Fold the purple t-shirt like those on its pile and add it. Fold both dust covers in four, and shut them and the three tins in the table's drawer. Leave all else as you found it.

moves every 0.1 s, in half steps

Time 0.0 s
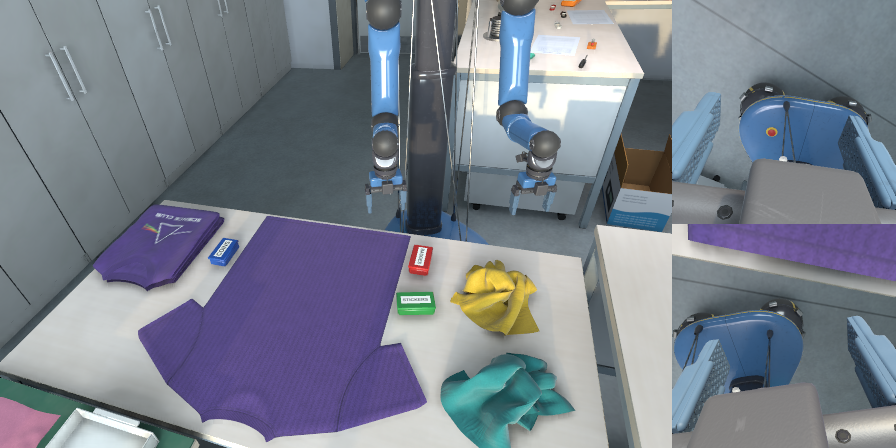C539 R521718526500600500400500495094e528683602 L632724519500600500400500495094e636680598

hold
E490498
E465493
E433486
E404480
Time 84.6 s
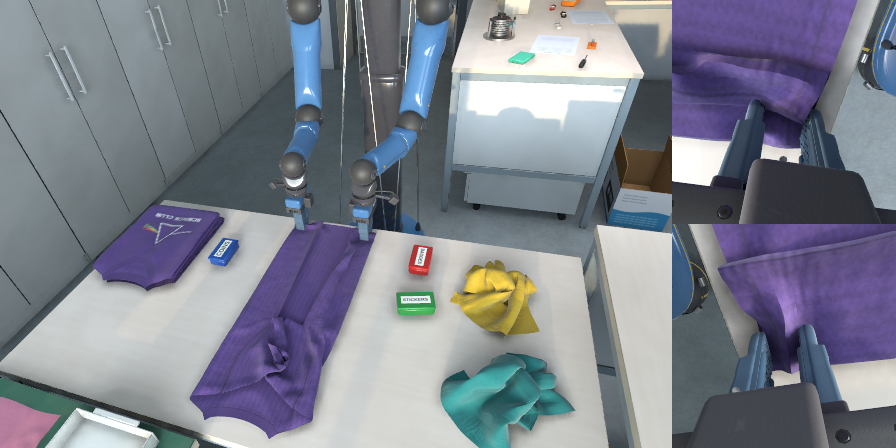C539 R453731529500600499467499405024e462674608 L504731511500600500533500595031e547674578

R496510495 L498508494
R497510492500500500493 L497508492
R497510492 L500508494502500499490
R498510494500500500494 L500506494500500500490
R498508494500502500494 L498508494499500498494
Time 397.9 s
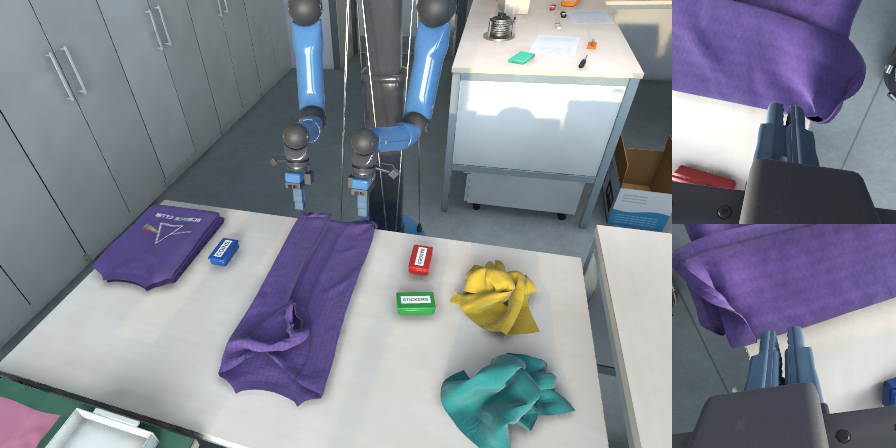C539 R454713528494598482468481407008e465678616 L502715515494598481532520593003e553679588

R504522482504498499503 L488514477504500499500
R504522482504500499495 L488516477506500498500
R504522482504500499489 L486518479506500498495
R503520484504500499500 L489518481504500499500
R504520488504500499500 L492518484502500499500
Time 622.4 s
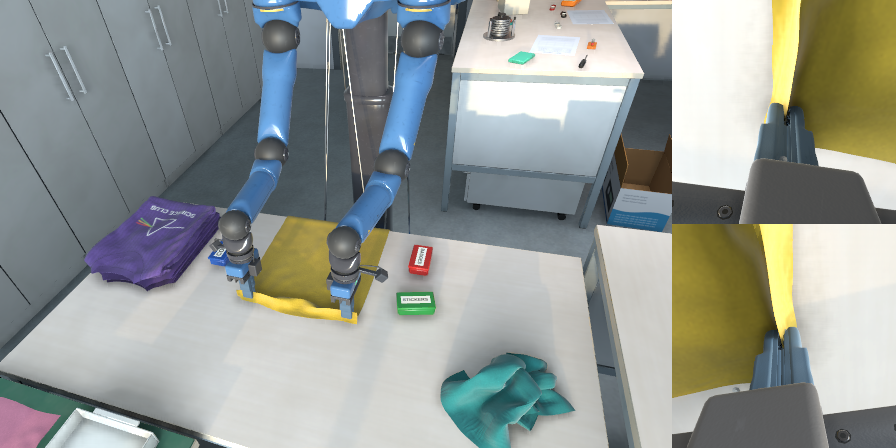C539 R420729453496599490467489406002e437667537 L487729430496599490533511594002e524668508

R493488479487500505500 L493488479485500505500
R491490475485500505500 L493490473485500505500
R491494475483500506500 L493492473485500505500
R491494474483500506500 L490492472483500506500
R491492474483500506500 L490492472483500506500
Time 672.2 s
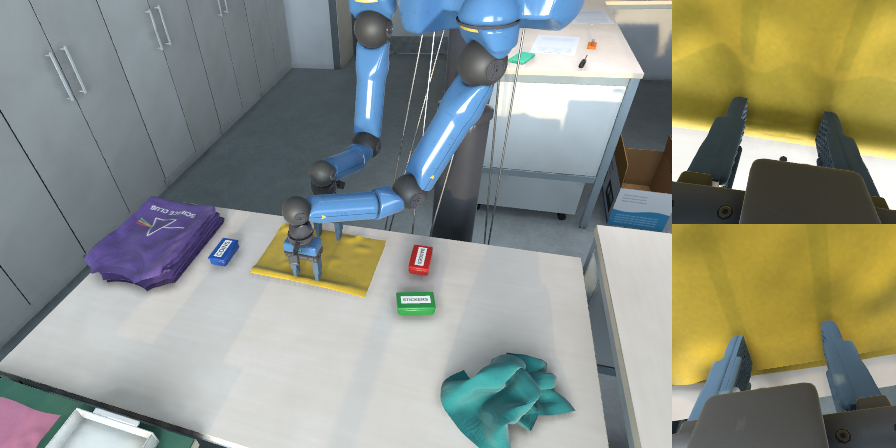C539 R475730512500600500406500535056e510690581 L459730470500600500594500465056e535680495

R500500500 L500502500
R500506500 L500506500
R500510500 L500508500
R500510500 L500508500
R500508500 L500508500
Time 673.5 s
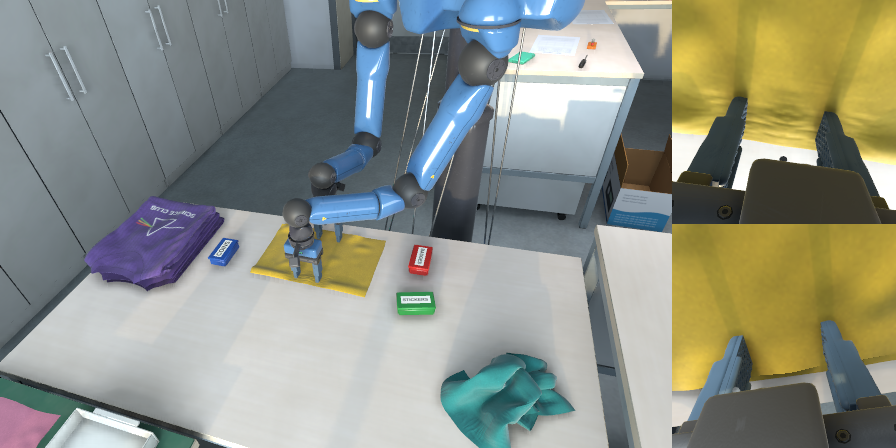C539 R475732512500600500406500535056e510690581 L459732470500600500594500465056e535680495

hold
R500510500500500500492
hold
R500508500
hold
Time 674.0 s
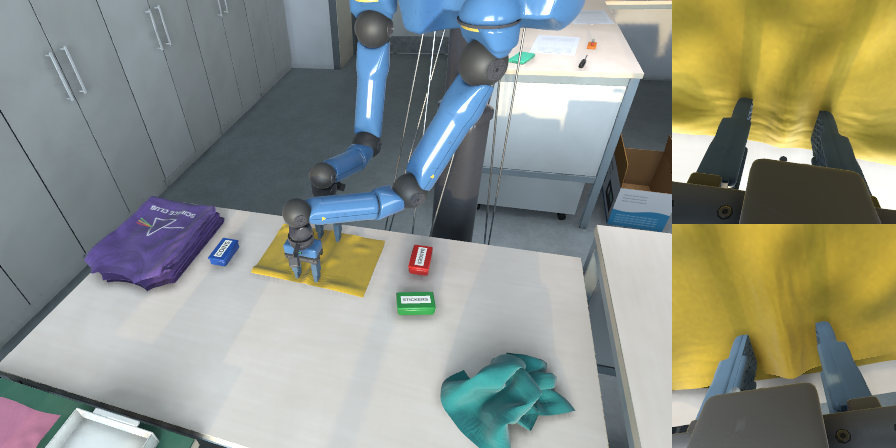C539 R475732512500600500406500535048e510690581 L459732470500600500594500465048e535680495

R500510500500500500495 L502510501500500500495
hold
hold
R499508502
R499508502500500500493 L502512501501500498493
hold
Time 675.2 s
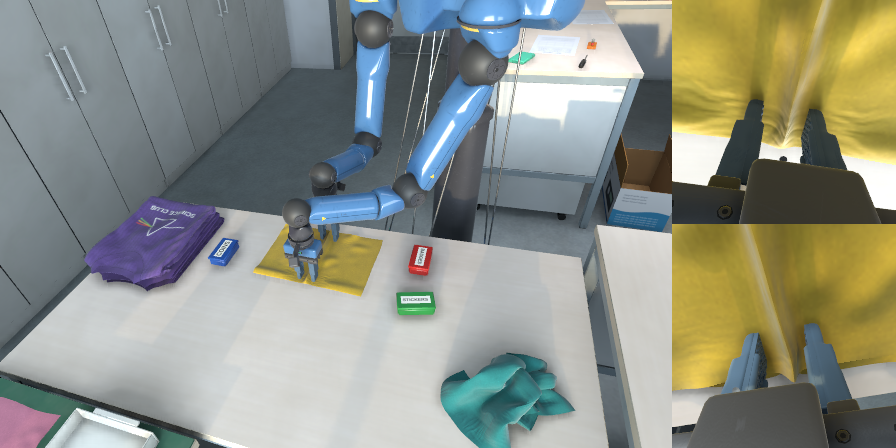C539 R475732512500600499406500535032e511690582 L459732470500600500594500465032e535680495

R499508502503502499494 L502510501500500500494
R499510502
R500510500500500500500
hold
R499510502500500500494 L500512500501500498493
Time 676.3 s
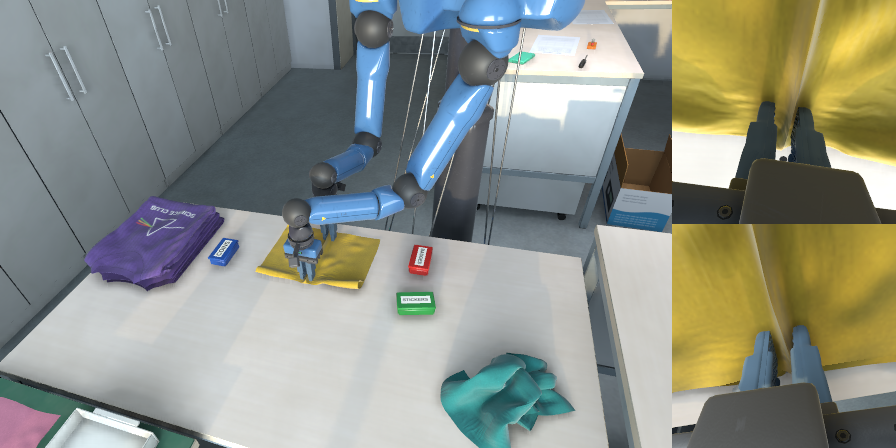C539 R475732512500600500406500535015e511690581 L459732470500600500594500465016e535680495

hold
R497512501500500500495 L503510499500500500494
hold
R499510502
hold
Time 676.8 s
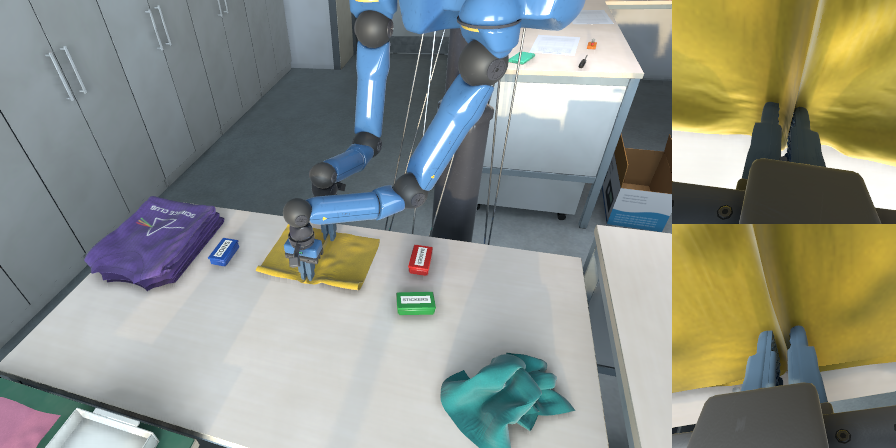C539 R475732512500600500406500535011e511690582 L459732470499600500594501465010e535681495

R497510501500500500494 L500510500501500498495
R497512501500500500494 L500512500501500498495
L500510500
hold
R499510502
R499510502500500500490
hold
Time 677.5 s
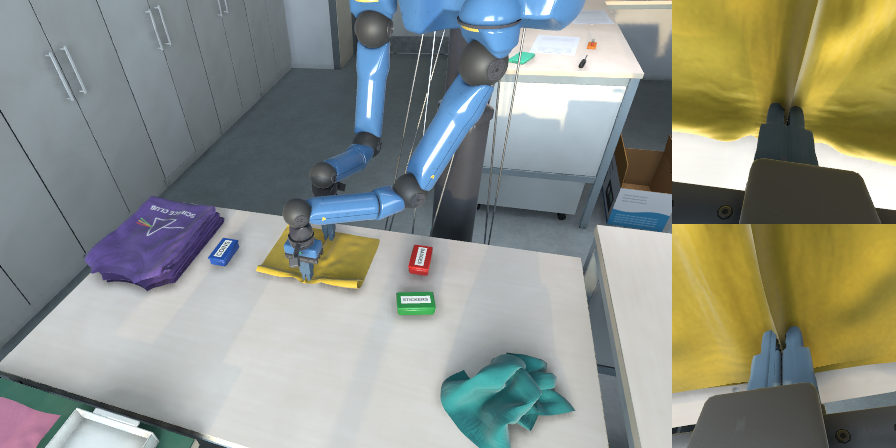C539 R475732512500600499406500535005e511690582 L459732470500600500594500465003e535680495

hold
R499512502
L500512500
hold
L500510500
hold
hold
hold
R499510502
hold
hold
R500512500
hold
hold
hold
R499510502
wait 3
R500512500
hold
hold
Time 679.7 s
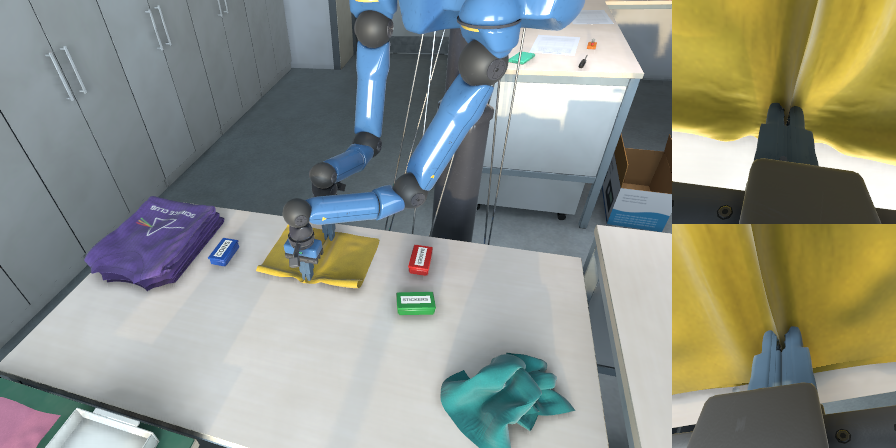C539 R475732512499600500406500535004e511690581 L459732470500600500594500465003e535680495

L500512500
R499510502
L500510500
hold
R500512500
hold
hold
hold
R499510502
hold
hold
hold
R500512500
hold
hold
hold
R499510502
L500512500
hold
R499512502 L500510500
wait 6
R500510500
hold
R499512502
hold
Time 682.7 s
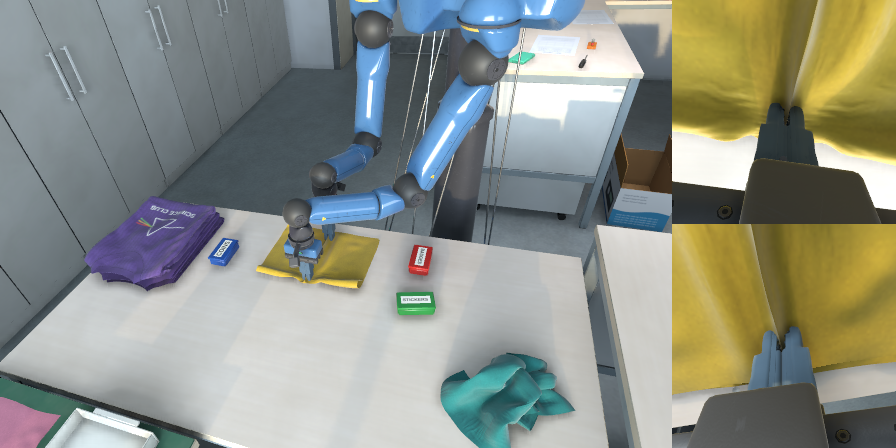C539 R475732512500600500406500535004e511690582 L459732470500600500594500465003e535680495

hold
R499510502
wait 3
R500508500 L500508500
R500500500e501490503 L500500500e502490501
R499486502e501476503 L500486500e502476501
R499472502e501464503 L500470500e502464501
R502458501500500500500e498458499 L502456501e500460500
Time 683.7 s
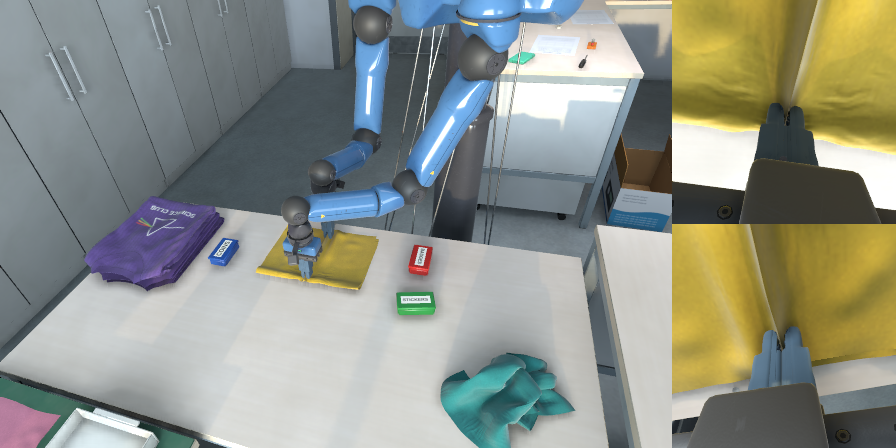C539 R475728512500600500406500535004e511685582 L459729470500600500594500465002e535676495

R502448501e498458496 L502448501e500458500
R500448500e499458497 L500450500e500460500
R500456500e498460499 L500456500e500460500
R500464500e500460500 L500464500e500460500
R500464500e500460500 L500464500e500460500
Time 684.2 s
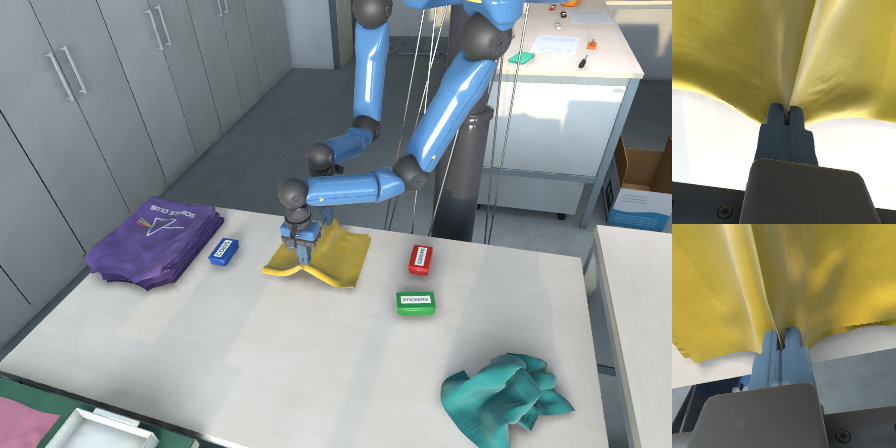C539 R475716512500600500406500535004e511674582 L460716470500600500594500465002e535665495

R500462500e500460500 L500462500e500460500
R502458501e500460500 L500458500e500460500
R502458501e500460500 L500458500e500460500
R500462500e500460500 L500462500e500460500
R500462500e500460500 L500460500e500460500
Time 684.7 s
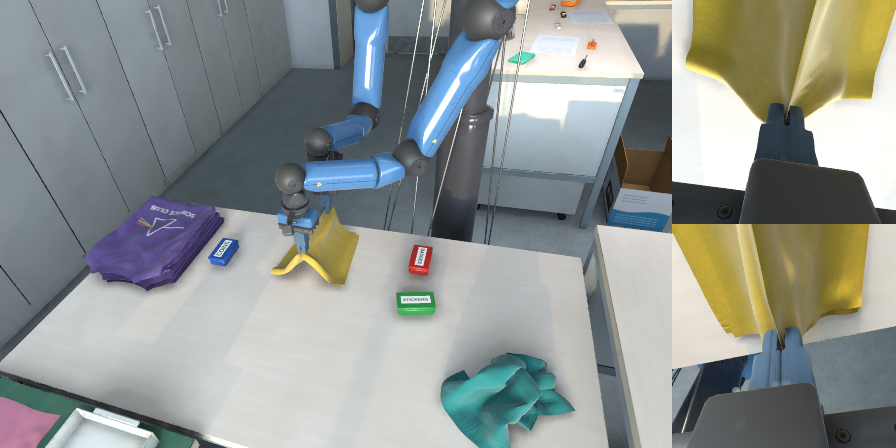C539 R475704512500600500406500535004e511663582 L459704470500600500594500465002e535653495

R500462500e500460500 L500460500e500460500
R500460500e500460500 L500462500e500460500
R500460500e500460500 L502462501e500460500
R500460500e500460500 L502460501e500460500
R502462501e500460500 L500462500e500460500
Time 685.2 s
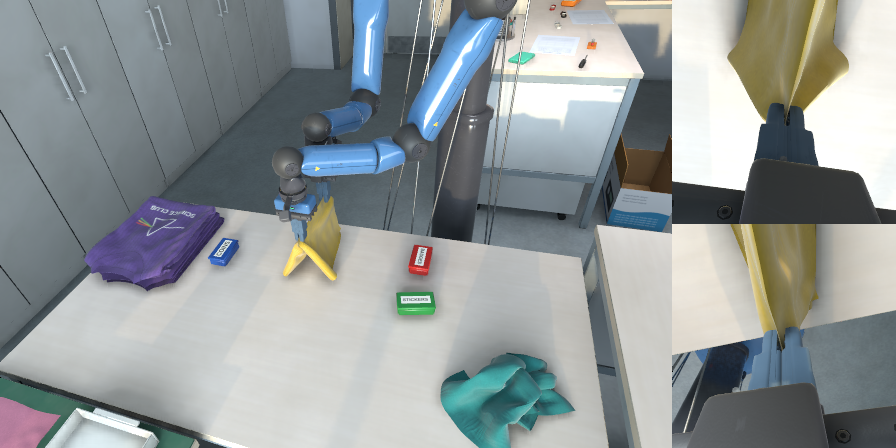C539 R475694512500600500406500535004e511652582 L460694470500600500594500465002e535642495

R502470501e501460503 L500470500e500460500
R500482500e501470503 L500482500e502470501
hold
hold
L500498500
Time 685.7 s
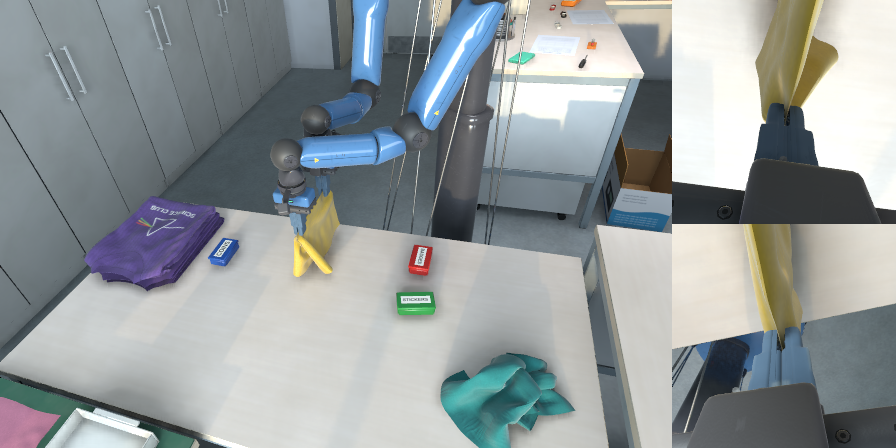C539 R475689512500600500406500535004e511645582 L460689470500600500594500465002e535636495

hold
hold
hold
hold
hold
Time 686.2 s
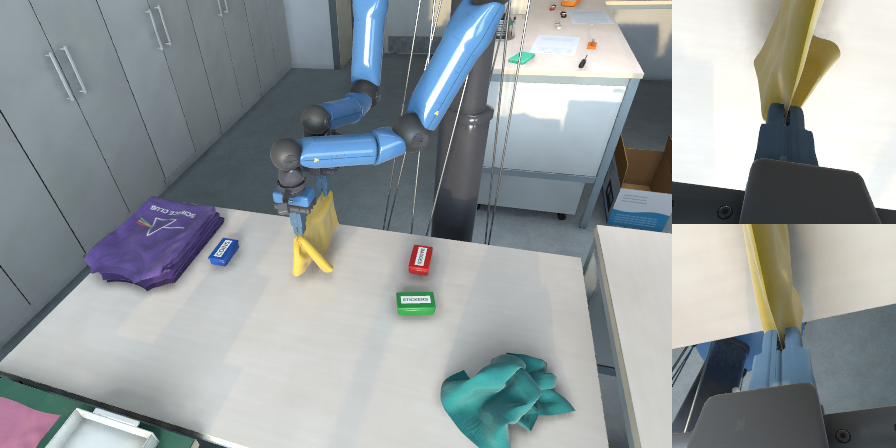C539 R475689512500600500406500535004e511646582 L459689470500600500594500465002e535636495

hold
hold
hold
hold
hold
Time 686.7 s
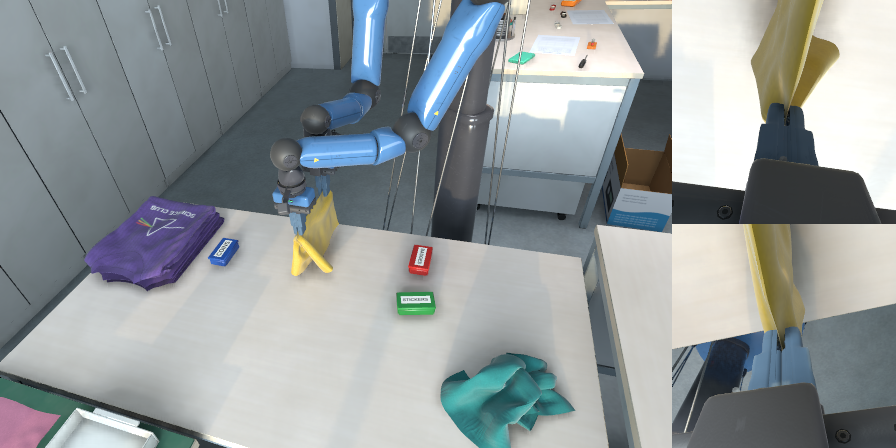C539 R475689512500600500406500535004e511646582 L459689470500600500594500465002e535636495

hold
hold
hold
hold
hold
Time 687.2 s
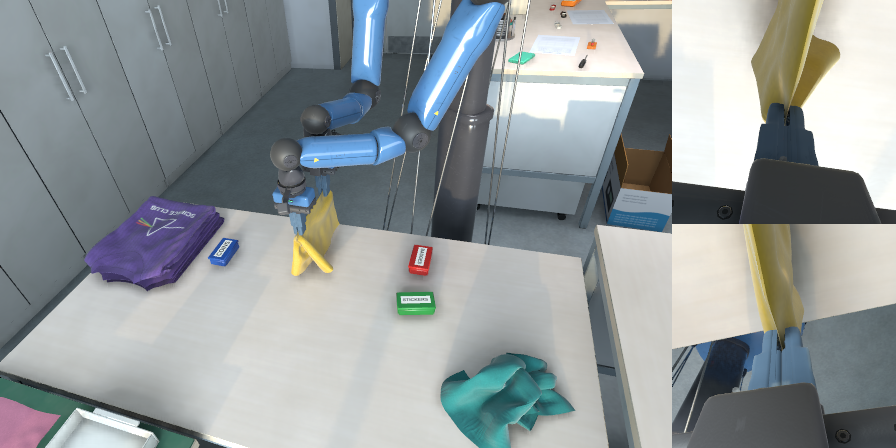C539 R475689512500600500406500535004e511646582 L459689470500600500594500465002e535636495

hold
hold
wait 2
R498494503501496503500 L504494500500496504500
R494490506502492508500 L509490501500492507500
R491488506502488511500 L511488502501488510500
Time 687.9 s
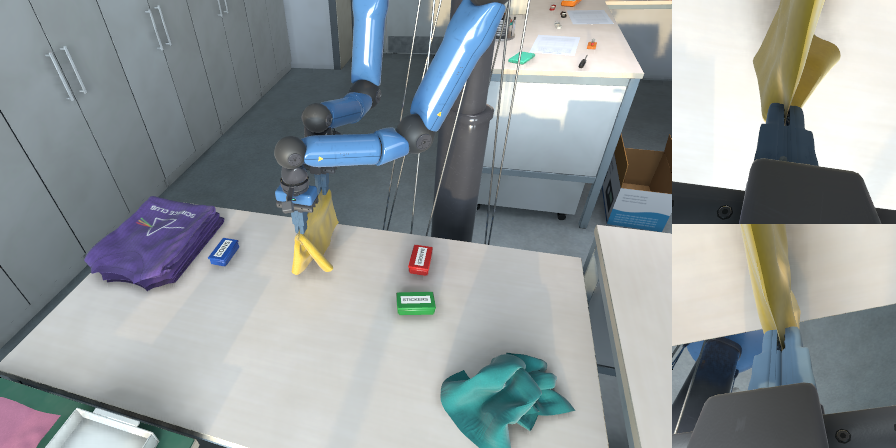C539 R474688512496600501405496531004e511646582 L460688470496600500595504469002e538637496

R490486508502486511500 L511486502502486511500
R490484508501486513500 L512484503502486511500
R488484507503484514500 L512482503503484514500
R486482508502482515500 L514482504502482515500
R485480509502482515500 L516482505502482515500
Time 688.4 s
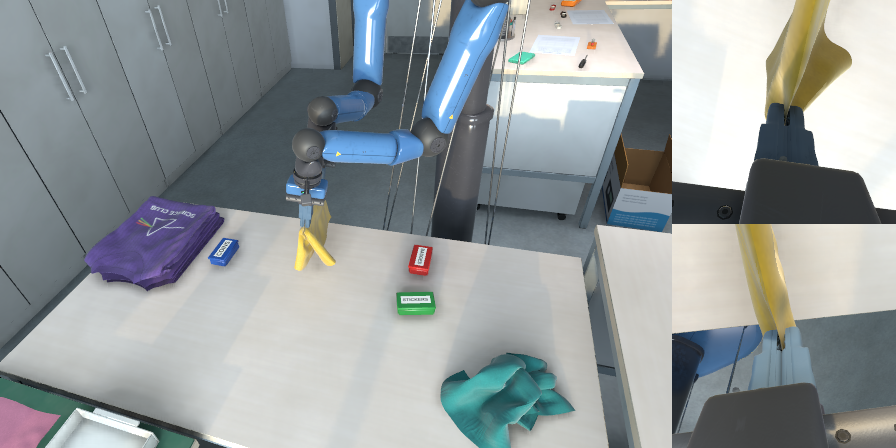C539 R471683515483599501403483516004e513646584 L464683471483599501597517484002e546641498

R485480512504480517500 L515480507504482517500
R485480512503480518500 L515480507503480518500
R485478509503480518500 L516480508503478518500
R485478509504478519500 L516478508503478518500
R483480508500478522500 L515478507500480519500
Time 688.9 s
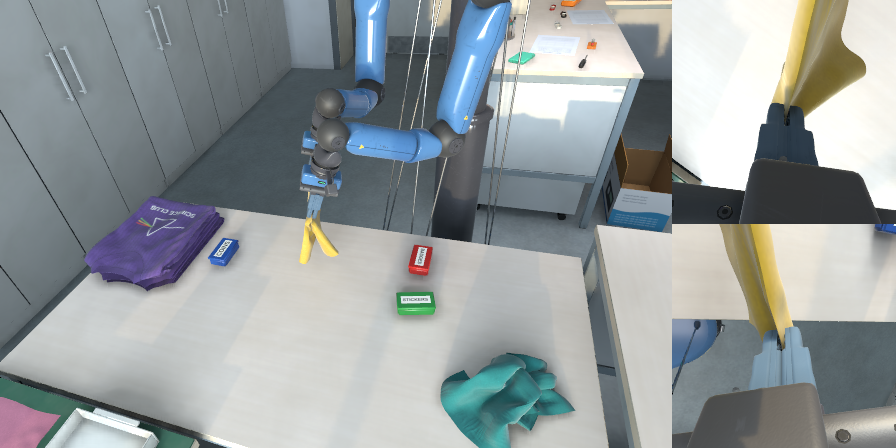C539 R466677517466594498406466496004e515647588 L468677473466594498594534504002e558645502

R483478508496480521500 L515480507495480518500
R483478508494480520500 L515480510494478520500
R483478508493480522500 L514478511494480520500
R486478508493480522500 L513478513493480519500
R486478508494480520500 L516480512493480519500
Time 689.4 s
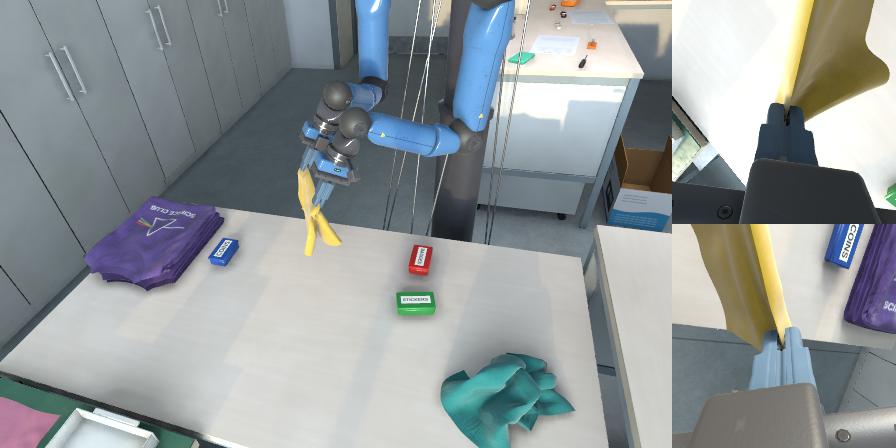C539 R462671519450585485417448481004e519648597 L472671476451585484583552519002e572648507

R484480506494480520500 L515480514494482520500
R485480505493480519500 L513480513494482520500
R487482506494482517500 L512480515493482519500
R487482506495484518500 L513482517494482517500
R488482504495484518500 L511484516495484516500
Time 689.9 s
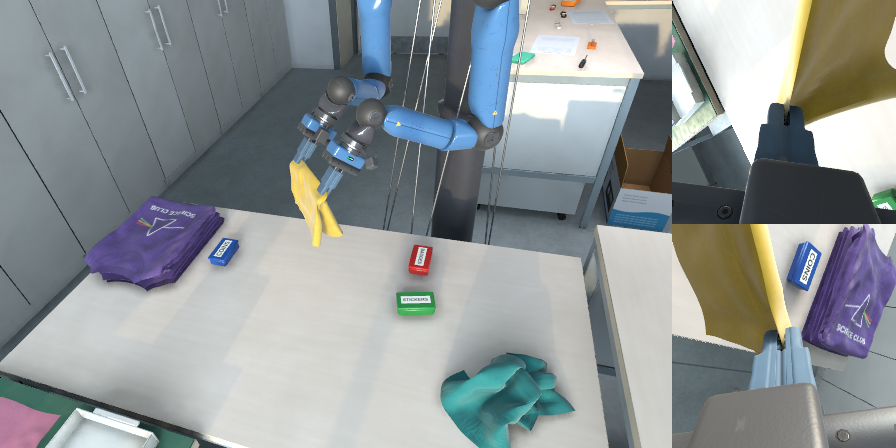C539 R458666521440574471432433471004e523648607 L476666480440574470568567529002e585648511

R490484505495484516500 L510484514495484516500
R491486504494486513500 L510486514496486514500
R491486504496488514500 L510488514497488512500
R493488503497490512500 L507490512497490512500
R494490501496492510500 L505492510496492510500
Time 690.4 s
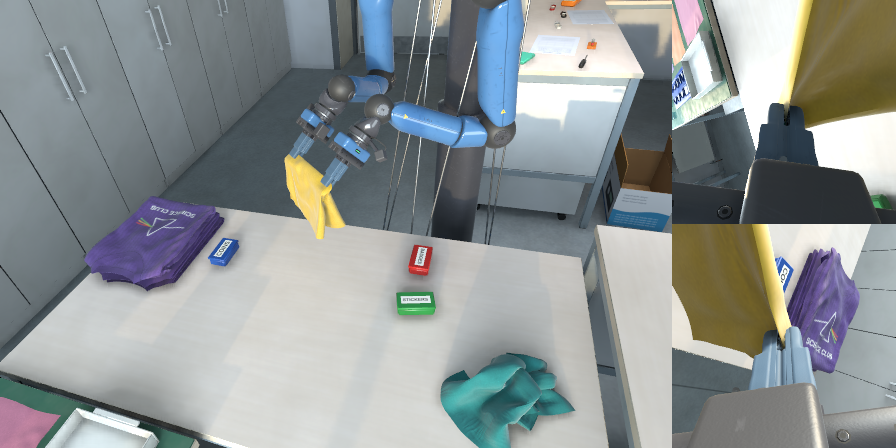C539 R455663522436566461444424466004e526647614 L479663484435565460556576534002e593647510

R497494501498494506500 L503494507
L502496501499498502500
hold
hold
hold
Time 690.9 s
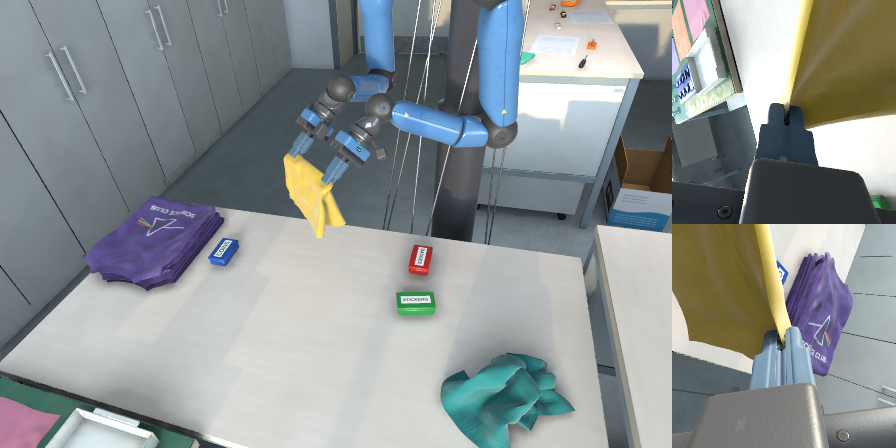C539 R455662522435564459446423465004e527647615 L479662484435564459554577534002e594647510

hold
L500502500
L501502498
hold
hold
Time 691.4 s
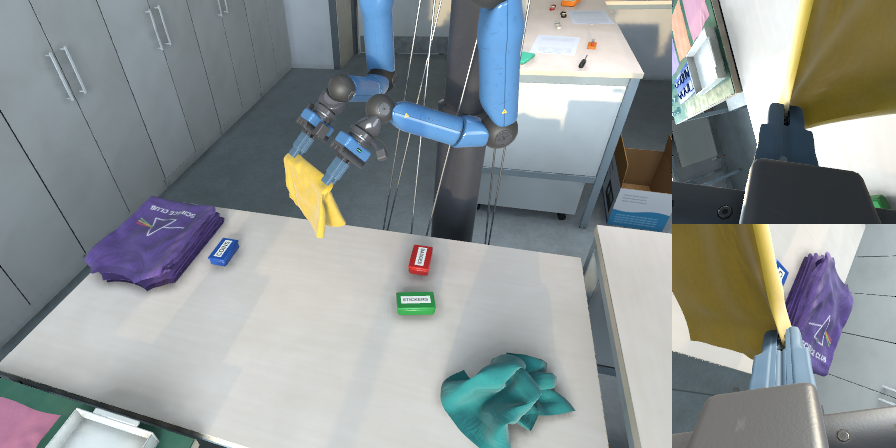C539 R455662522435564459446423465004e527647615 L479662484435564459554577534002e594647510

hold
hold
hold
hold
hold
hold
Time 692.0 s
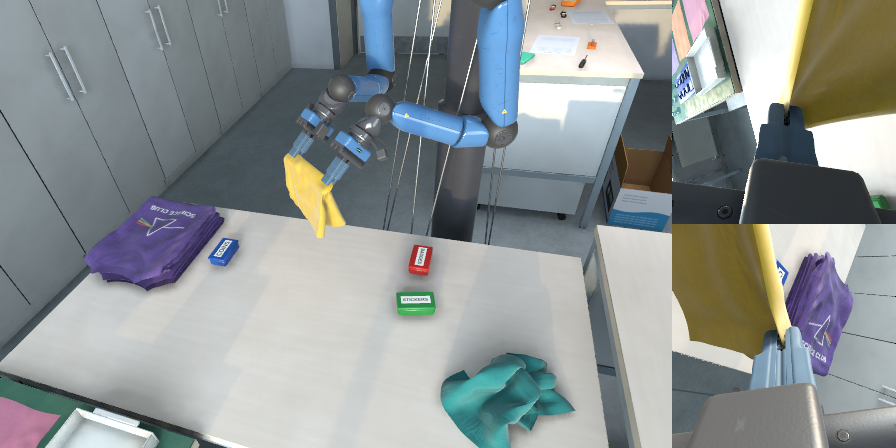C539 R455662522435564459446423465004e527647615 L479662484435564459554577534002e594647510

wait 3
B498501504
B492504513
B484508525
B475512538
L512496501 B468516549
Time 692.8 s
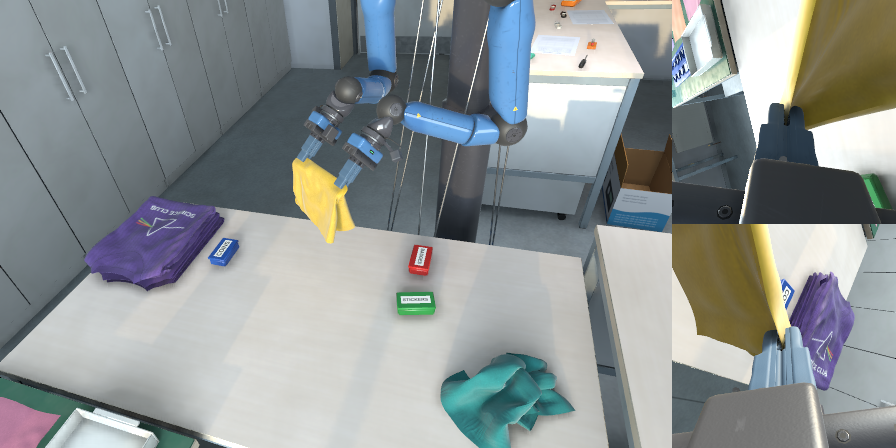C539 R464663515439565455448424461004e531647613 L491663479439564454552577538002e605647513

R512494501 B462518558
B458520565
B455521570
B453521573
B452520574
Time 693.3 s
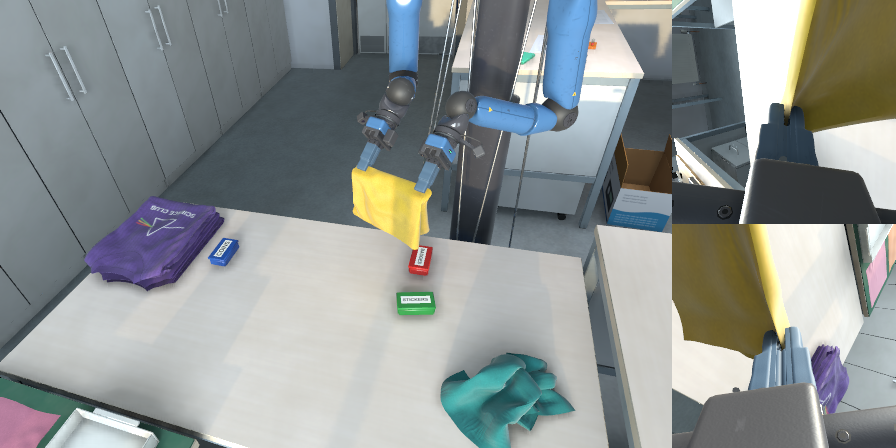C539 R508662496452564441460423450004e546647607 L543663468452564440540577550002e643646529

B453520573
B456520569
B460519563
B465516555
B471514546
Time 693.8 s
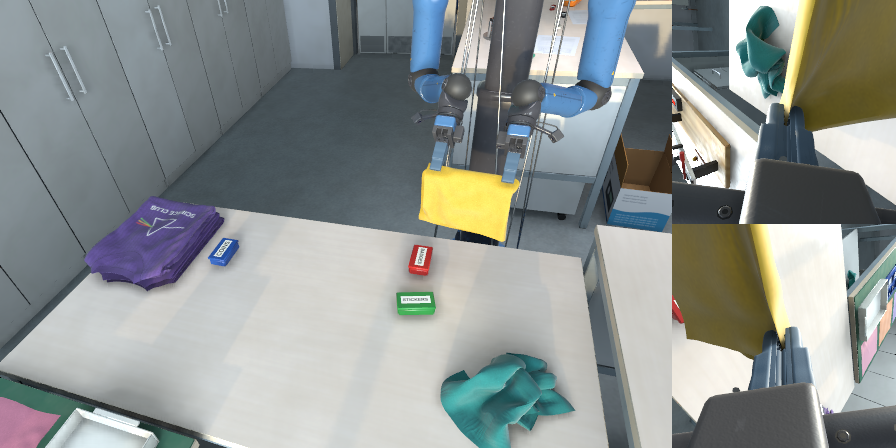C539 R554662489468564430474423441004e561647606 L594662471468564430526577558002e675646556

B478511535
B486507523
B494503510
hold
hold
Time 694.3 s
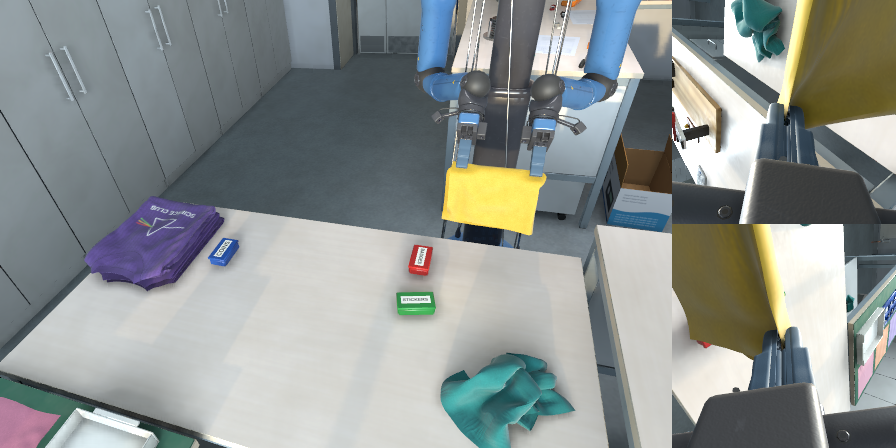C539 R567662490474564428479423440004e566647607 L608662475474564427522577560002e683646565

hold
hold
hold
hold
hold
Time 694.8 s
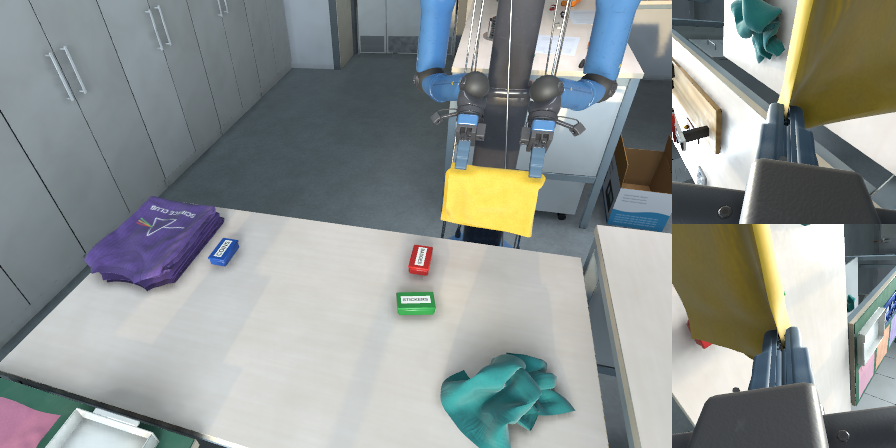C539 R566662489474564428479423439004e566647607 L608662474474564428522577560002e683647565

hold
hold
hold
hold
hold
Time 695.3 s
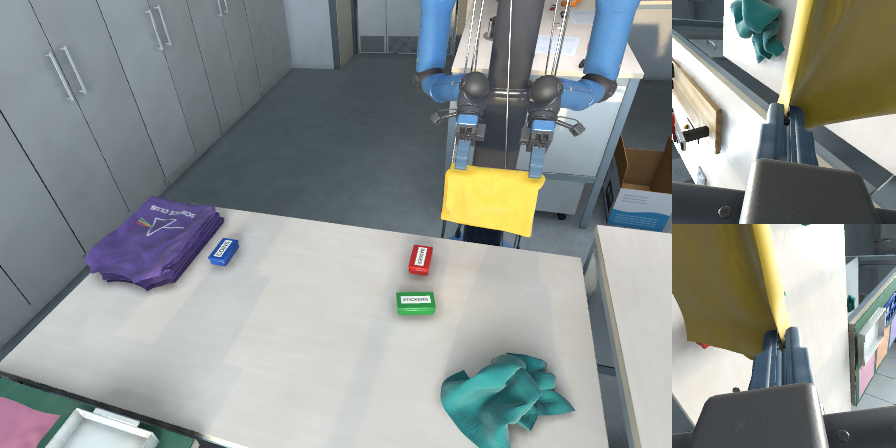C539 R566662489474564428478423439004e566647607 L608663474474564428522577560002e683647565

hold
hold
hold
hold
hold
